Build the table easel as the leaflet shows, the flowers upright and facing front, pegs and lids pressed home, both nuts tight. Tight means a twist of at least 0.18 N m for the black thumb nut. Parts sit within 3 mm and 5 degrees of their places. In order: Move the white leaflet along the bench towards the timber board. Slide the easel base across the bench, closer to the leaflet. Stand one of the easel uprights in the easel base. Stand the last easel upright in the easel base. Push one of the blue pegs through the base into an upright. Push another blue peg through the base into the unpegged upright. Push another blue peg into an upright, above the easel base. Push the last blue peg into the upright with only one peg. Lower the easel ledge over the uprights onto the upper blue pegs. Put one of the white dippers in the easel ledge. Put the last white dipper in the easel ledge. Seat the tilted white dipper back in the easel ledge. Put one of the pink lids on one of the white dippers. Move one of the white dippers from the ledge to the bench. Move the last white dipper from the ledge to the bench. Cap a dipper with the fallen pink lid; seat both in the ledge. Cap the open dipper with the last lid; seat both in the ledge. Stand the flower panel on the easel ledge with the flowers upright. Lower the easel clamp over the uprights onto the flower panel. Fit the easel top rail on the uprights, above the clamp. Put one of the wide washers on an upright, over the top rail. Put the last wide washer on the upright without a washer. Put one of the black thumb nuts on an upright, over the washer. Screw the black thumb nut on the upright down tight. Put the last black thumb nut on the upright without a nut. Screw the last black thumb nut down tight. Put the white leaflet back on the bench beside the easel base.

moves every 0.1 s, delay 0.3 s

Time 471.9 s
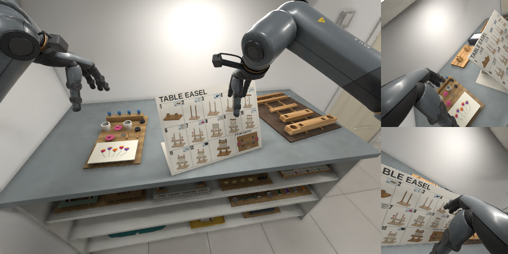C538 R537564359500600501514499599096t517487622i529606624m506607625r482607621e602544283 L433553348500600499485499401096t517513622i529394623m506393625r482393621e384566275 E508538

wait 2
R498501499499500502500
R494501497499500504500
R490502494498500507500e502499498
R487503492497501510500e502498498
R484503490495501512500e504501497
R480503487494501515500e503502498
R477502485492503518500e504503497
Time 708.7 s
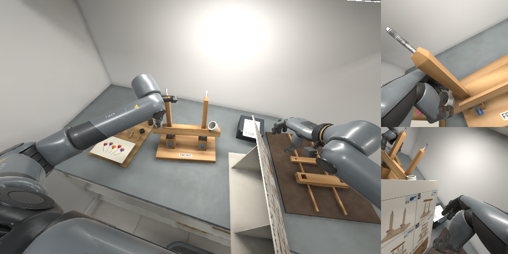C549 R585616333496599517479483596056t517510623i527582624m506583624r484583621e624578218 L468628366498597478510478403032t517478623i526430624m506428625r486457556e403586293 E517549

L500498500501500501500
L500497501
L500497501501501502500
L500497501501501502500
L500498501501500501500
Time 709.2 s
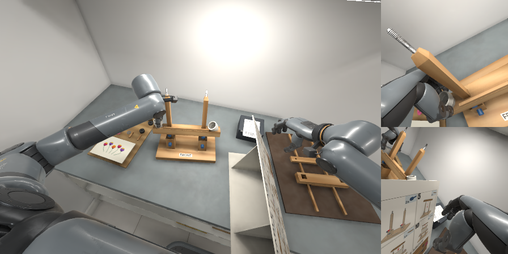C549 R585616333496599517479483596056t517510623i527582624m506583624r484583621e624578218 L468628366497598478510479403032t516478624i526430624m506428625r486457556e403586293 E517549

L500499500
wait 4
L500501500
hold
hold
hold
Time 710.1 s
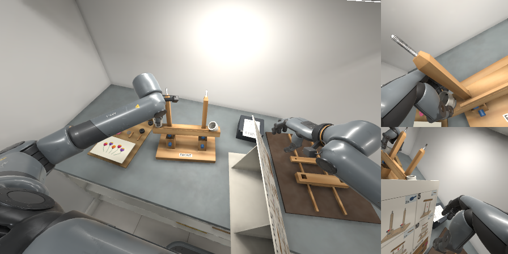C549 R585616333496599517479483596056t517510623i527582624m506583624r484583621e624578218 L468627367496598480509480402032t516478624i526430624m506428625r486457556e403586294 E517549

L500500500500500501500
L501499500499501502500
L501500500499501502500
L500502501
L500504500500500501500t502490498
L500506498
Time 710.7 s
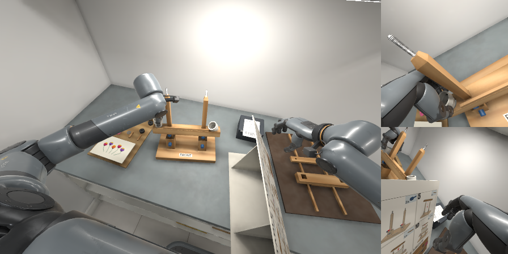C549 R585616333496599517479483596056t517510623i527582624m506583624r484583621e624578218 L468627367494598479509480403032t516478624i526430624m506428625r486457556e404586294 E517549

L500507498
L500507498
L500507498
L500507498
L500505499
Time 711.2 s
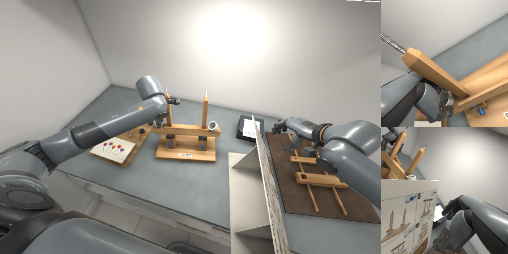C549 R585616333496599517479483596056t517510623i527582624m506583624r484583621e624578218 L468629367492597479509479403032t517478624i526430624m506428625r486457556e404587294 E517549

L500504499
hold
L500504499
hold
hold
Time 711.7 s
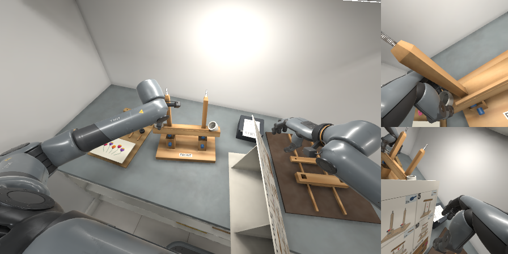C549 R585616333496599517479483596056t517510623i527582624m506583624r484583621e624578218 L468632366492598479509480402032t517478624i526430624m506428624r486457556e404587294 E517549

Lt500493499i500503500m500503500
Lt500494499m500502500
L500504499t500496499i500502500r500500501
Lm500501500r500501502
L500505498t500497500r500501503
Li500501500
L500505498t500497500r500501502
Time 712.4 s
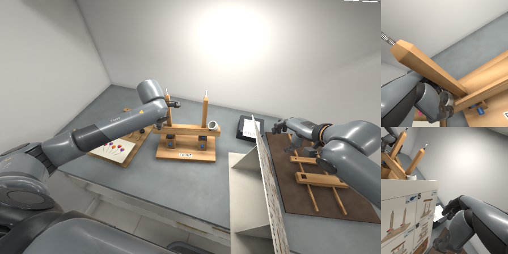C549 R585616333496599517479483596056t517510623i527582624m506583624r484583621e624578218 L468632366492598479509480402033t517479623i526430625m506428624r486457557e404588294 E517549

L500504499m500501500r500501502
hold
Lt500498500r500500502
Lm500501500
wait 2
Lt500499500i500501500m500501500
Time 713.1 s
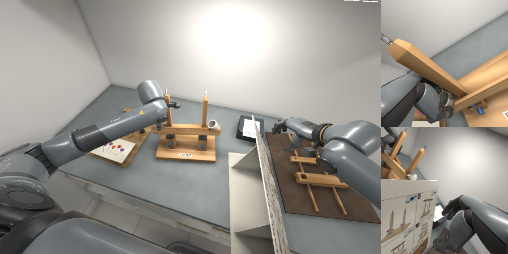C549 R585616333496599517479483596056t517510623i527582624m506583624r484583621e624578218 L468632366492597479509480402034t516479624i526430625m506428625r487459562e404588293 E517549

Lt500501500i500499500m500499500
Lt500502500i500498500m500498500
Lt500502500i500497500m500498500
Lt500503500i500497500m500497500
Lt501505500i501493500m500494500
Lt501507500i501490500m500492500r500501502
Lt501506500i501493500m500493500r500501503
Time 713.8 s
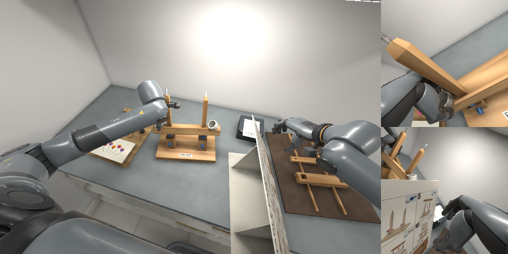C549 R585616333496599517479483596056t517510623i527582624m506583624r484583621e624578218 L468632366492597479509480403038t516482624i526428625m506426625r487459562e404588293 E517549

L500500500t500502500i500498500m500498500r500500503
Lt500499500m500501500r500500503
Lm500502500
hold
hold
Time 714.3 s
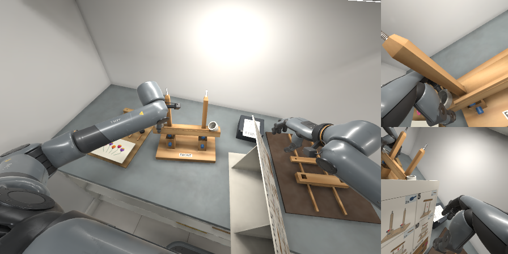C549 R585616333496599517479483596056t517510623i527582624m506583624r484583621e624578218 L468633366492597479509479403055t517489624i527418625m506417625r487460565e404588293 E517549

Ri500501500
Rt500495501i501507502m500504501r501494499
Rt500486501i501512501m500512501r502474489
Rt500480499i502519499m500519500r503462470
Rt500483497i502516497m500520499r502466456
Rt500490498i501511498r501483459
hold
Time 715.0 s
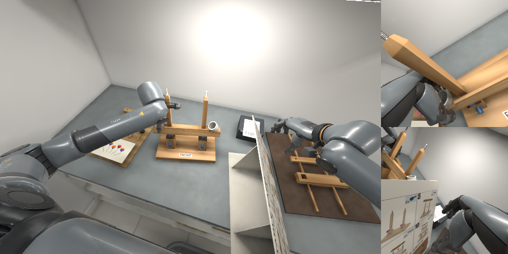C549 R585616333496599517479483596074t517501624i528592626m506590626r486565615e624578218 L468633366492597479509479403052t517487624i527419625m506419625r487460567e404588293 E517549

Rr500500491
Rr500500497
R500497500500500501500t500505501i499490501m500494500
R499491500498499502500t500510501i498484501m500488500r500500499
R496481501496498503500t500515501i499486500m500488500
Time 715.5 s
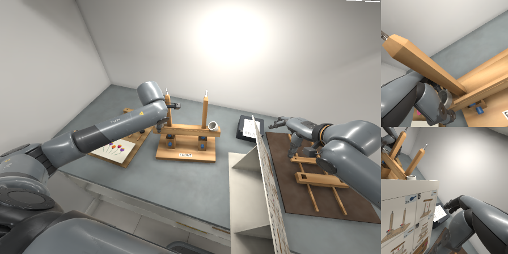C549 R585616333496599517479483596096t517488622i529607623m506607624r487540568e624578218 L468633366492597479509479403052t517487624i527419625m506419625r487460567e404588293 E517549

R493468503493496506500t500514500i499488500m500488500
R490457503490496508500t500513500i499494500m500488500
R487449503488496509500t500507500i499493500m500488500
R483445504488497510500t500507500i500495500m500495500
R478446504488499509500t500501500i500499500
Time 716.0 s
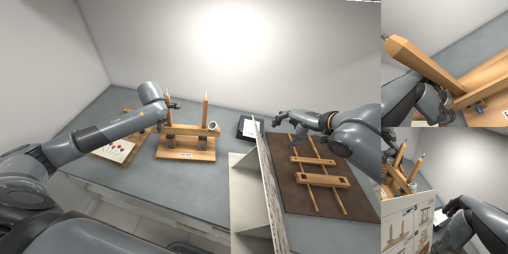C549 R582606334489599508476489596069t517504623i527587624m506592624r487540567e626573221 L468633366492597479509479403052t517487624i527419625m506419625r487460567e404588293 E517549

R471451503488502508500t500510500i500496500m500497500r500500499
R464456503488507506500t500502500i500499500m500498500r500501500
R459467504490513502500t500507500i500495500m500496500r500500499
R456477504493517498500t500497500i500501500m500499500r500500501
R456490504495520495500i500501500
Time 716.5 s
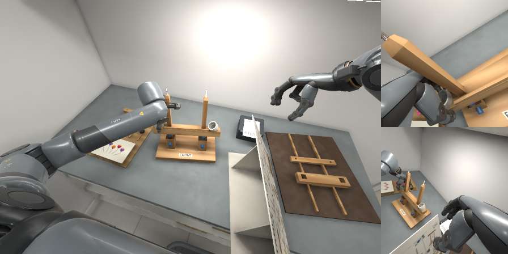C549 R569577335472595486476507597051t517514623i527581624m506582624r487540566e625564239 L468633366492597479509479403052t517487624i527419625m506419625r487460567e404588293 E517549

R458501504497522493500
R461511505500523491500
R465518507502522490500
R469526508504520489500e474497531
R472533510507519487500e471500530
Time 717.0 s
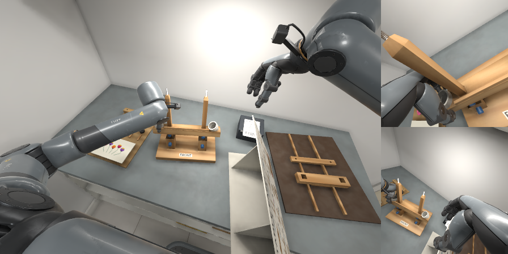C549 R546570337474596486513518598052t517513623i527581624m506581624r487540567e617557258 L468633366492597479509479403052t517487624i527419625m506419625r487460567e404588293 E517549

R476540514509515487500e471507526
R481546517511510487500e473510521
R486549520513502488500 Le498497501
R490551522515495489500
R494548521515490491500
